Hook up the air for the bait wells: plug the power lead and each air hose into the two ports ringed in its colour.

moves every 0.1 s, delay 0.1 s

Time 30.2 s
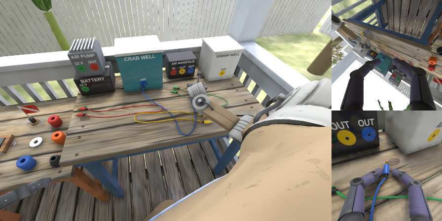C548 R546636420520553583597500476017t500483646i500518646e567599314 L435580271538563568419558492026t500522646i500479646e373544183 E458548

Rt500506500i500495500
Rt500506499i500495500
Rt500510495i500487494
Rt500522488i500468482
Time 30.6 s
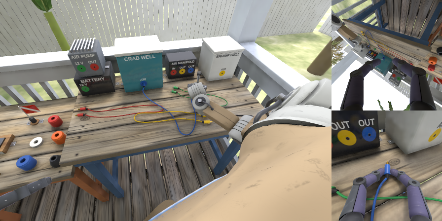C548 R546636420520553583597500477011t500487647i500515647e567599314 L435580271538563568419558492026t500522646i500479646e373544183 E458548

Rt500532479i500455467
Rt500533478i500455466
Ri500455466
R501493499500501500500t500532479
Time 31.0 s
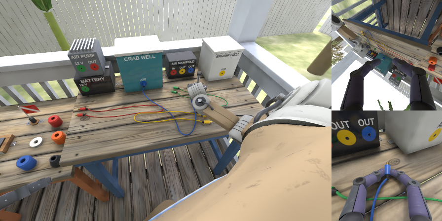C548 R546636420520553583597500477007t500490645i500513646e567599314 L435580271538563568419558492026t500522646i500479646e373544183 E458548

R500485499501503500500
R501471499501506500500t500528483i500458471e499492512
R503459497500509500500t500523487i500464478e501487519
R507452494500511500500t500518491i500471485e503481525
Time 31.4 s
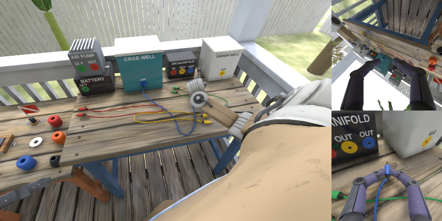C548 R547628420525552582595500470007t500490645i500514646e567598316 L435580271538563568419558492026t500522646i500479646e373544183 E458548

R509449492500511500500t500520489i500468482e506472532
R511460490500511500500t500524487i500464478
R512480490500511500500t500527484i500460473
R513506490500512500500t500530481i500456469e502482515
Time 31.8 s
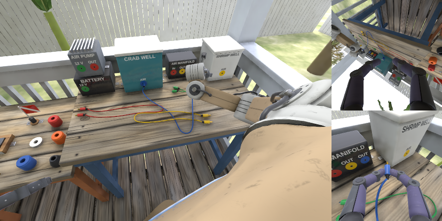C548 R551611416537552577590501456007t500489645i500513646e570587328 L435580271538563568419558492026t500522646i500479646e373544183 E458548

R514530490499512500500t500532479i500454466e498499501
R513538484499511500500t500529482i500458470e494507496
R511535474500511500500t500526485i500461475e497501501
R508525466500511500500t500528483i500458471e504486510
